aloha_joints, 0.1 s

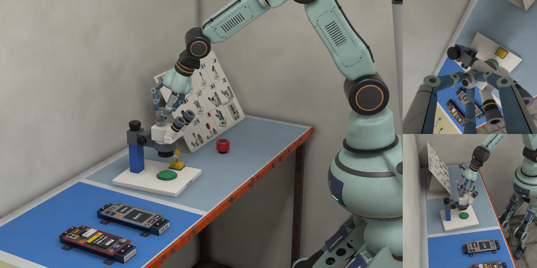R joints 9 17 100 -13 27 -147, 570 -118 1005, 43 -19 -88, -76 45 -47, 24, tips 0 -20 145, 16 11 146, -17 11 146. Torso joints 236. Base. Camera 616 1813 1683, -8 -93 -37, -100 9 -1
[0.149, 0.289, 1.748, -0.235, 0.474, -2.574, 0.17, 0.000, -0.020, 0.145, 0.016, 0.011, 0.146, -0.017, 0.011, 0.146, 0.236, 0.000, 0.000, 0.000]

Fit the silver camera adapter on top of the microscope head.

[0.149, 0.295, 1.754, -0.242, 0.461, -2.568, 0.06, 0.000, -0.008, 0.139, -0.005, 0.001, 0.134, 0.004, 0.002, 0.135, 0.236, 0.000, 0.000, 0.000]
